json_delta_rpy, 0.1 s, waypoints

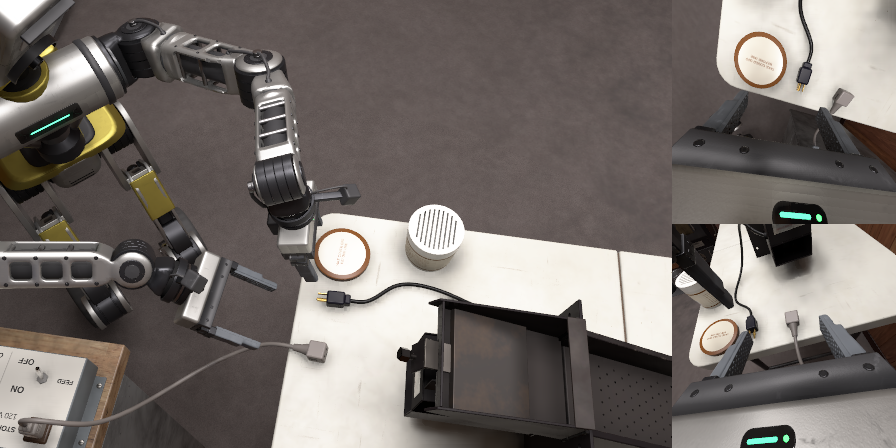R 620 105 115, 67 57 -48, 65 -76 1, 89. L 584 235 135, 14 16 -98, 76 -65 0, 90. Camera 938 -17 1041, -36 30 -88, 60 80 3

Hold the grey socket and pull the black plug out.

{"done": true}
